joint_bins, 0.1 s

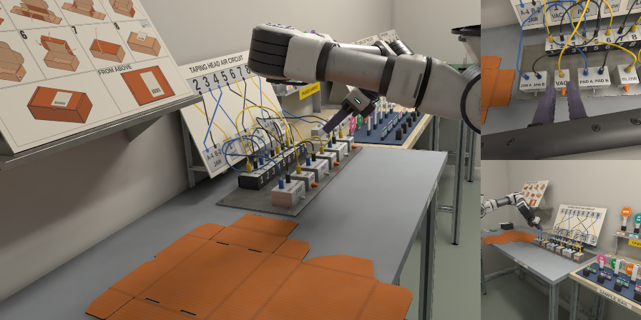R joints -13 104 91 133 116 108 -126, 600 -258 172, 70 11 -71, 15 -99 0, 19. Torso joints 661. Base. Camera 219 797 458, 50 -81 -30, -86 -50 -9

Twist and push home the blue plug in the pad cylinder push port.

148 133 139 104 114 127 115 43 129 128 128 128
